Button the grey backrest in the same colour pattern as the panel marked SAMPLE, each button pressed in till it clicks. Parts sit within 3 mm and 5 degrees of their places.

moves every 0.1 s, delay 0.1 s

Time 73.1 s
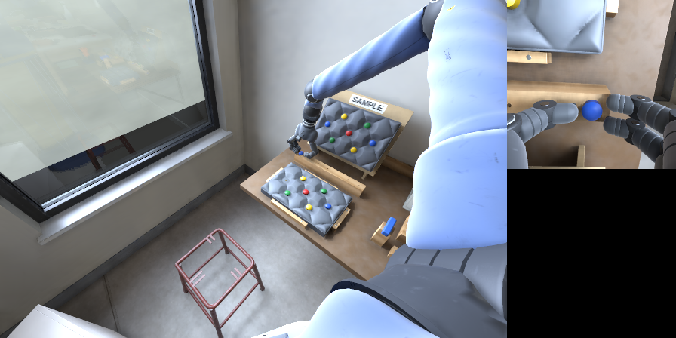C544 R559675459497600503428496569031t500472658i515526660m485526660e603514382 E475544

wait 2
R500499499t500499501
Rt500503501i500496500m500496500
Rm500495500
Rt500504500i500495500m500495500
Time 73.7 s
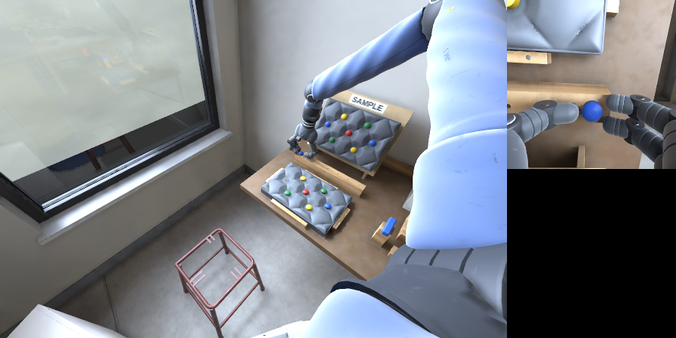C544 R560675459497600503428496569028t500474658i515525660m485524660e603515382 E475544

Rt500503500i500495500m500495500
Rt500503500i500496500m500495500
Ri500496500m500495500
Rt500503501i500496500m500495500
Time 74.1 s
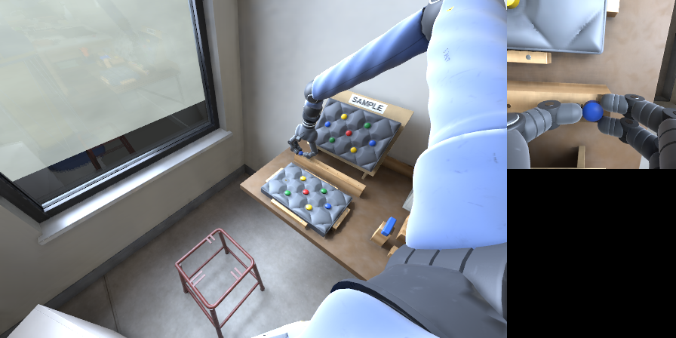C544 R560675459497600503428496569019t500478658i515519660m485518660e602515382 E475544

Rt500498501i500496501m500501500
Ri500495500
Rt500501499i500499499m500498498
Rt500505498i500498498m500495498
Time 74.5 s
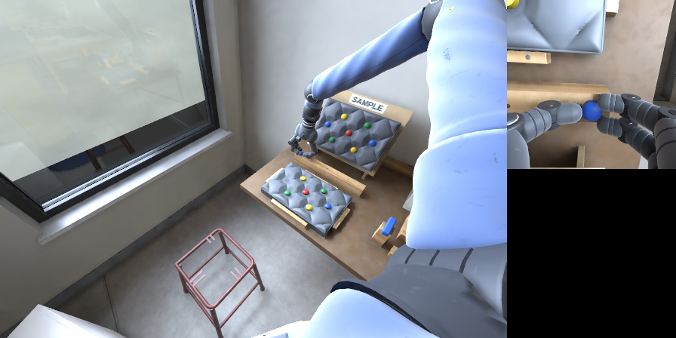C544 R559675459497600503428496569017t500477658i515516660m485518660e603515382 E475544

Rt500508497i500497497m500493497
Rt500506498i500497498m500495498
R499494498t500506498i500496498m500494498
R499489498
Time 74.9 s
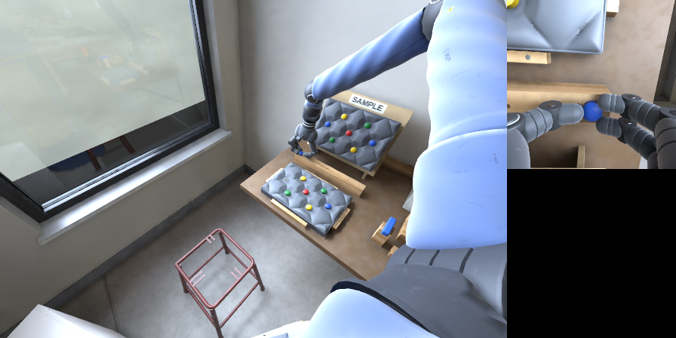C544 R560675459497600503428496569015t500479658i515516660m485517660e603515382 E475544

R499483499m500493497
R499479497t500506498i500494497m500492497
R494478489
R489481478
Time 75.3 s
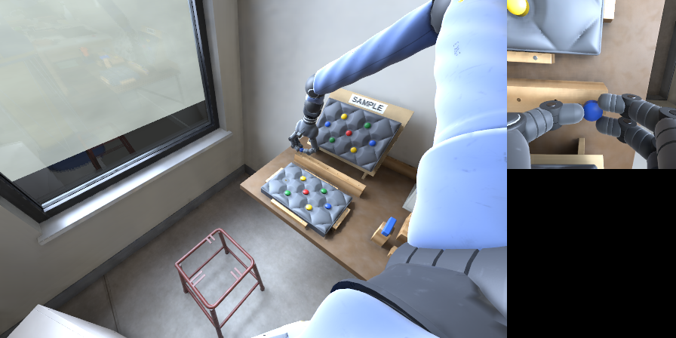C544 R559668458497600504428495569014t500480658i515516660m485516660e604511380 E475544

R482488469
R478496461
R476500457
R475499457e499496499
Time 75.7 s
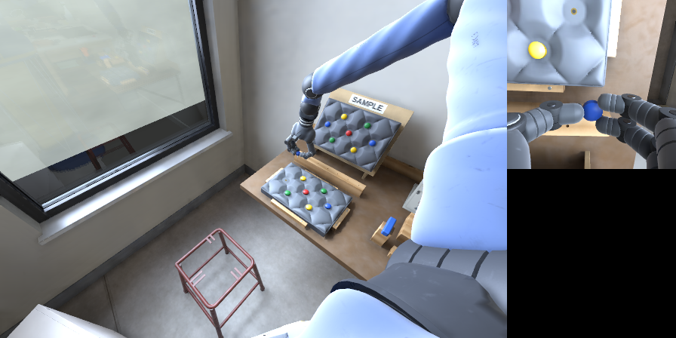C544 R551665444497600504428495569014t500480658i515516660m485516661e608506377 E475544

R475499457
R475499457
R476499457
R477500460
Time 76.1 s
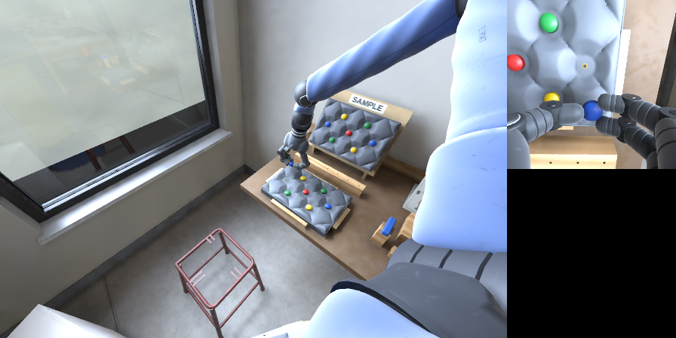C544 R539665424497600504428495569014t500480658i515516660m485516661e608503376 E475544

R487503476
R496505492
R500504499
hold
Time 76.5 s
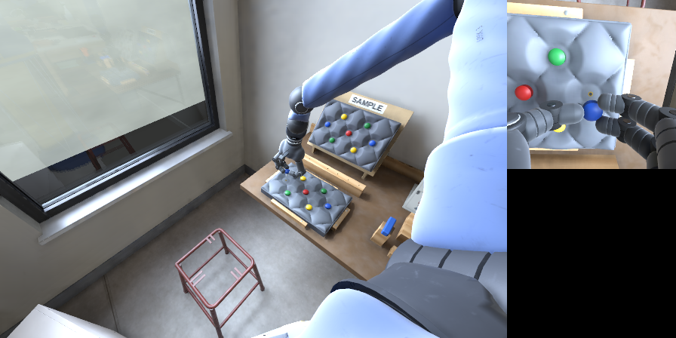C544 R536668418497600504428495569014t500480658i515516660m485516661e607504377 E475544

hold
hold
Rm500492495
hold
R500498499
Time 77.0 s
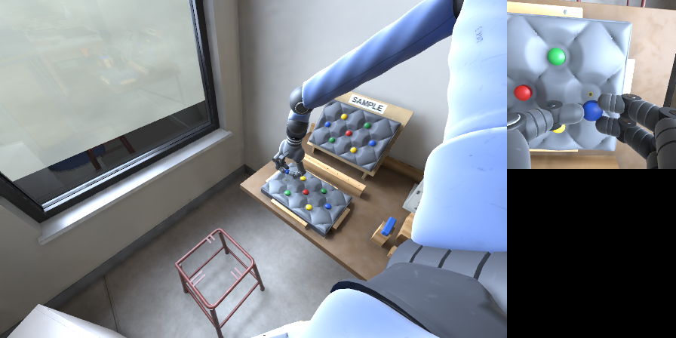C544 R536668418497600503428496569014t500480658i515516660m485516660e607504377 E475544

hold
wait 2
R499507498
R498515498
R499516499
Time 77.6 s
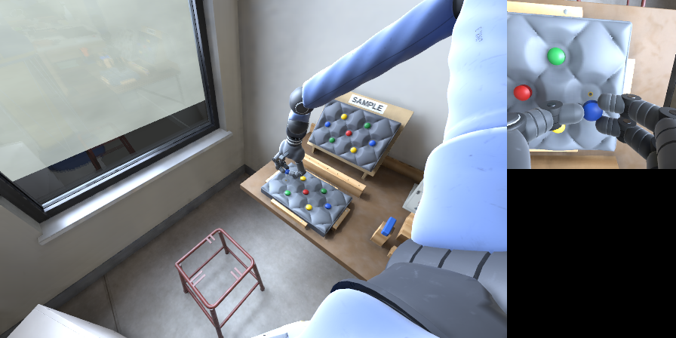C544 R536670418497600503428496569014t500480658i515516660m485516660e606506378 E475544

R499511499
R500507498
R500505498
R499505499
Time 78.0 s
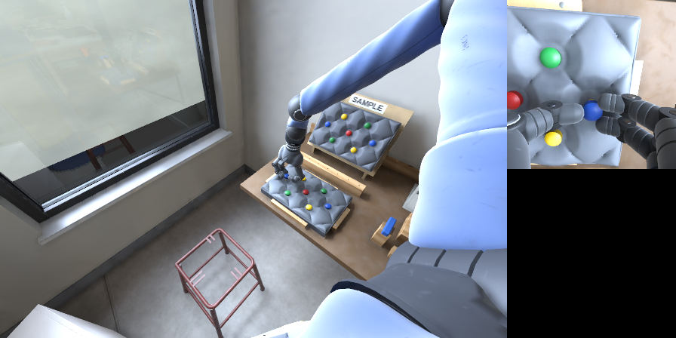C544 R536675417497600503428496569014t500480658i515516660m485516660e605508379 E475544

R499505499
R500503498
hold
hold
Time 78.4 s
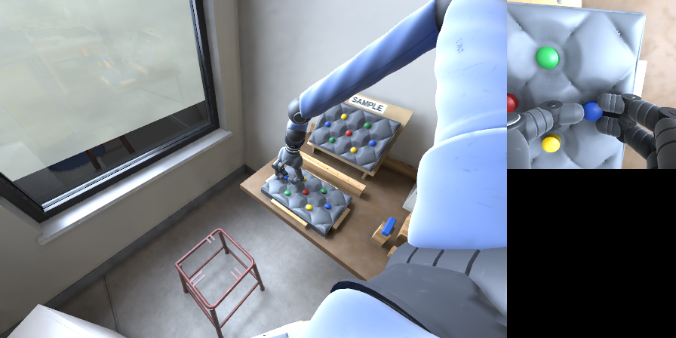C544 R536677418497600503428496569014t500479658i515516660m485516660e604510380 E475544

Rt500504499i500496498m500493496
Rt500501500i500498500m500498499
Rt500499500i500501500m500501500
Rt500498500i500502500m500502500
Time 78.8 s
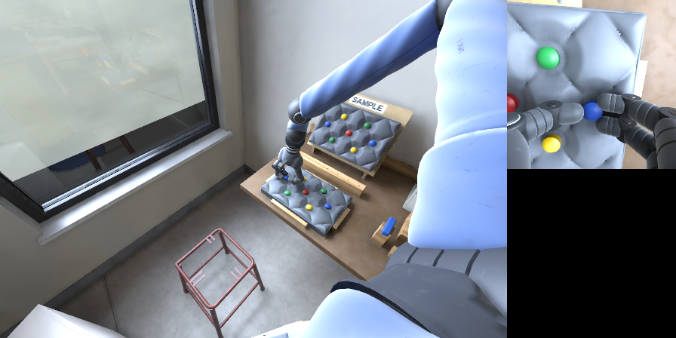C544 R536677417497600503428495569015t500479658i515516660m485516660e604510380 E475544

Rt500497500i500504500m500504500
Rm500503500
Rt500499500i500503500m500504500
Rm500502500
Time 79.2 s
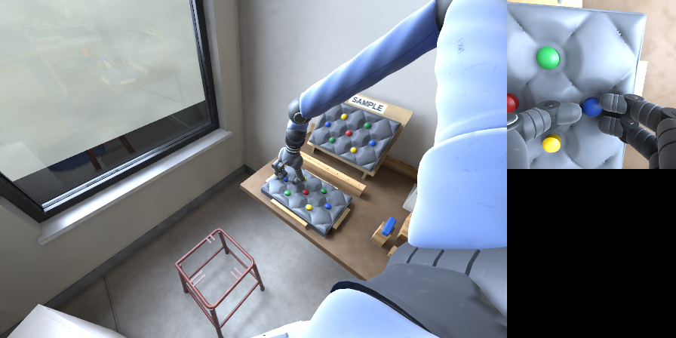C544 R536677417497600503428496569021t500476658i515520661m485520661e604510380 E475544

R499498499
R498494500
R496489502
R493489505502500502500t500501500
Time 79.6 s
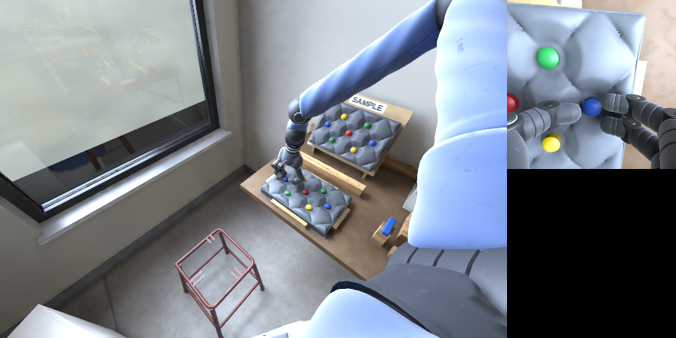C544 R536677418497600503428496569023t500476658i515521660m485521661e604510380 E475544

R490492507503500504500
R492497506504500504500
R494502505504500504500
R496506502503500503500
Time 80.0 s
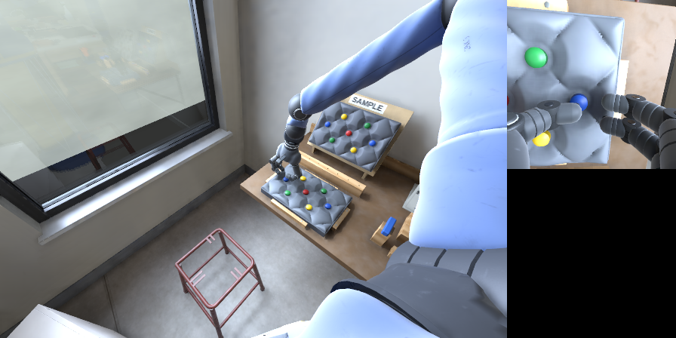C544 R532674421492599508429489569022t500477658i515521660m485522661e607510379 E475544

R499507499
R499506499
R499506499
Rt500499502
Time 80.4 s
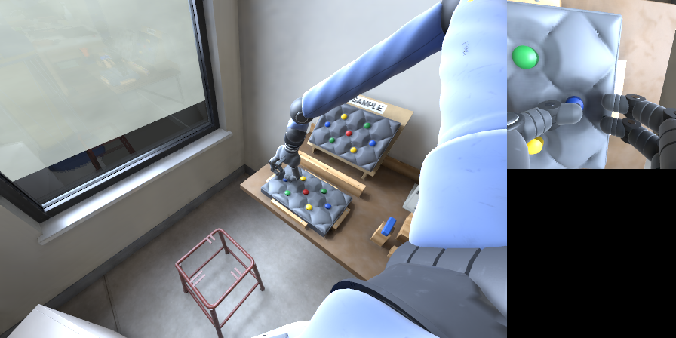C544 R531677422491599509429487569021t500478657i515521660m485522661e607512380 E475544

Rt500498503
Rt500498504
hold
R499501499t500492505i500505500m500505500
R499486498499500499500t500482505i500513499m500513499
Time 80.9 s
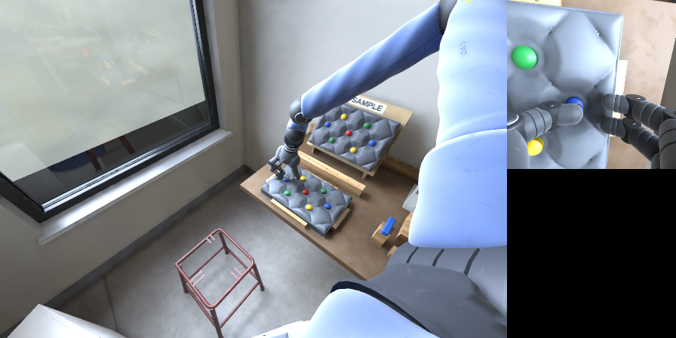C544 R532677422491599509429487569020t500478656i515521660m485522661e606512380 E475544

R500469496497500497500t500474512i500521512m500520512
R502457490496500496500t500471516i500521516m500521516
R504456482496500496500t500478514i500526515m500526515
R508458473497500496500t500486507
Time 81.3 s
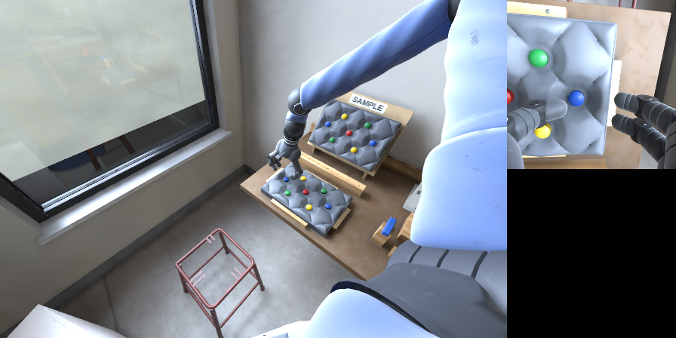C544 R532667420494600505428492569066t500453669i515541671m485541671e607504376 E475544

R510462468498500497500t500495502i500512502m500512502
R511465464498500498500
R512466462t500499499i500502500m500502500
R512466462498500498500t500499500
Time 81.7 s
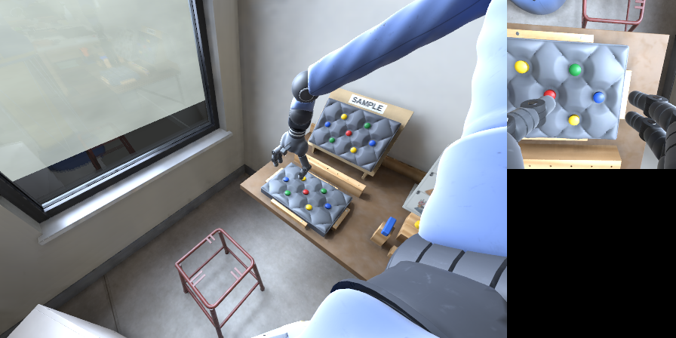C544 R536651408498600503428496569097t500440677i515559678m485560678e614494368 E475544

R512466461
R511466461498500498500
R511469464
R507480477
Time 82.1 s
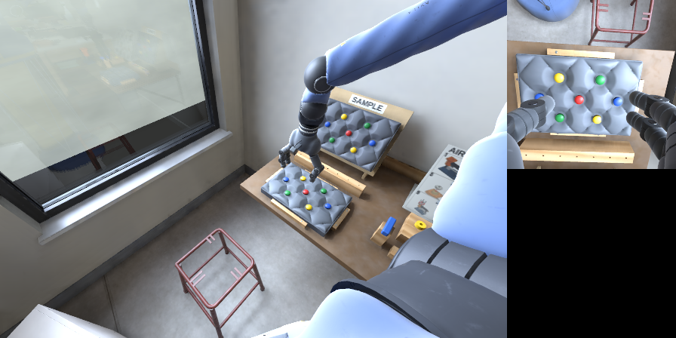C544 R542637392499600502428498569099t500439677i515560678m485560678e625488357 E475544

R502492491
hold
hold
hold
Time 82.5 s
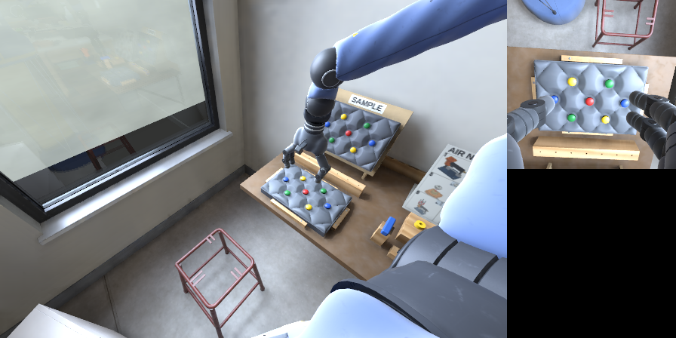C544 R543632387500600501428499569099t500439677i515560678m485560678e628486353 E475544

R500498497
hold
hold
hold
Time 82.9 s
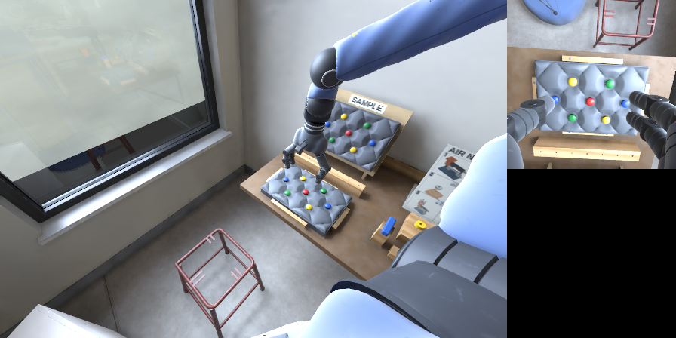C544 R543632386500600500428500569099t500439677i515560678m485560678e628486353 E475544

hold
hold
hold
hold
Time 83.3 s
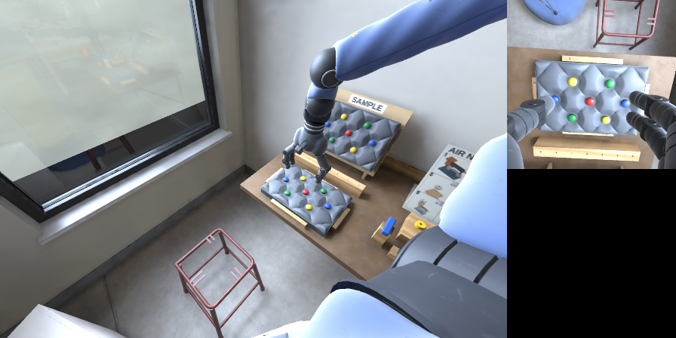C544 R543632386500600500428500569099t500439677i515560678m485560678e628486353 E475544

hold
hold
hold
hold
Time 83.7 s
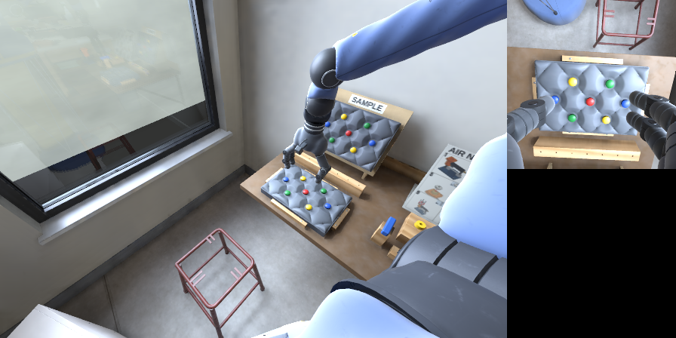C544 R543632386500600500428500569099t500439677i515560678m485560678e628486353 E475544

done
